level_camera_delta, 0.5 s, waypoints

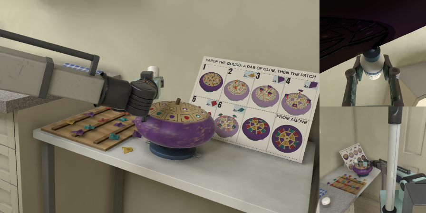R -4 212 973, 13 1 99, -99 9 13, 36. Base. Camera 1215, 2 29 96, 100 -8 0

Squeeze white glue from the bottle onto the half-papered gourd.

R500491453512500499464 B500500500
